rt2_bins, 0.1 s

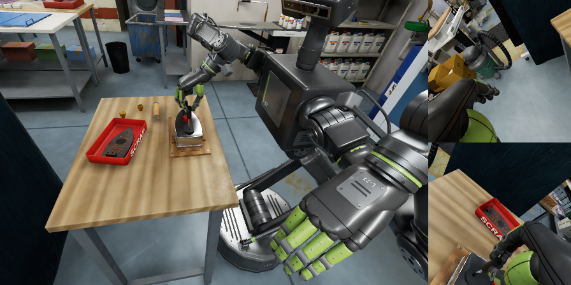R 396 -20 1029, 6 -1 -100, 100 -1 6, 9, tips 16 34 124, 24 56 125, 6 58 125, -10 43 56, -22 42 51. L 270 480 1099, 1 0 -100, -97 -26 -1, 96, tips 15 12 123, 21 -106 124, 4 -106 125, -13 -107 122, -28 -104 102. Base. Camera 462 596 1406, -20 -73 -65, -98 20 6

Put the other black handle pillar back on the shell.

0 128 128 121 128 128 128 255 128 128 128 128 128 128 128 128 128 128 128 128 128 128 128 128 128 128 128 128 128 0 128 128 128 128 128 128 128 128 128 128 128 128 128 128 128 128 128 128
